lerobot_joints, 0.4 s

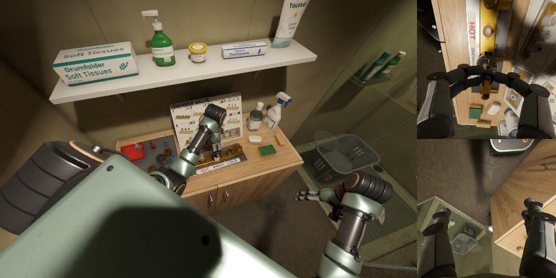R joints 11 4 103 4 -114 -89, 461 -257 1013, 0 0 -100, 0 100 0, 126, tips 0 -75 146, 12 74 147, -12 74 147. L joints 16 1 93 1 -109 -131, 496 245 996, 0 0 -100, 65 76 0, 17, tips 0 20 129, 12 -12 130, -12 -16 131. Torso joints 909. Base. Head 32 54. Camera 116 39 1661, 50 31 -81, 53 -85 0
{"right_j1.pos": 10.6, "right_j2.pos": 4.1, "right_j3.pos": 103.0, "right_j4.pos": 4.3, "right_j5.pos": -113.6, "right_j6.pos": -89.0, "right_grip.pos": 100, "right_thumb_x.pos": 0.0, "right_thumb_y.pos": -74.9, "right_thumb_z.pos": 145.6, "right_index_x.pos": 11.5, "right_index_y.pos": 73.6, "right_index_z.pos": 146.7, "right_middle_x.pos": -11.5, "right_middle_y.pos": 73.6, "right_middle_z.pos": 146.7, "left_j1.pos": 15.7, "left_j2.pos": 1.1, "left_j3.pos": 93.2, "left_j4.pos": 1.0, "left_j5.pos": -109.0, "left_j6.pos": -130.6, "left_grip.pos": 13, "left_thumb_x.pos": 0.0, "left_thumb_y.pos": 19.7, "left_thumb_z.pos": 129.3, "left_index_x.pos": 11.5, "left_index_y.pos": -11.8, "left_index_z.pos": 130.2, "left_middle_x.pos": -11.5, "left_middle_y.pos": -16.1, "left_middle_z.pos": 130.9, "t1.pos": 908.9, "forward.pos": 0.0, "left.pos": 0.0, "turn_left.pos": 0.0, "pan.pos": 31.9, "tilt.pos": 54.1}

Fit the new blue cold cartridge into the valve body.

{"right_j1.pos": 10.4, "right_j2.pos": 4.1, "right_j3.pos": 103.3, "right_j4.pos": 4.4, "right_j5.pos": -113.6, "right_j6.pos": -89.0, "right_grip.pos": 100, "right_thumb_x.pos": 0.0, "right_thumb_y.pos": -74.9, "right_thumb_z.pos": 145.6, "right_index_x.pos": 11.5, "right_index_y.pos": 73.6, "right_index_z.pos": 146.8, "right_middle_x.pos": -11.5, "right_middle_y.pos": 73.6, "right_middle_z.pos": 146.8, "left_j1.pos": 27.1, "left_j2.pos": -6.3, "left_j3.pos": 75.4, "left_j4.pos": -5.4, "left_j5.pos": -102.5, "left_j6.pos": -128.4, "left_grip.pos": 2, "left_thumb_x.pos": 0.0, "left_thumb_y.pos": 14.3, "left_thumb_z.pos": 126.9, "left_index_x.pos": 11.5, "left_index_y.pos": -9.1, "left_index_z.pos": 129.0, "left_middle_x.pos": -11.5, "left_middle_y.pos": -9.6, "left_middle_z.pos": 127.4, "t1.pos": 908.9, "forward.pos": 0.1, "left.pos": 0.0, "turn_left.pos": 0.0, "pan.pos": 31.9, "tilt.pos": 54.1}
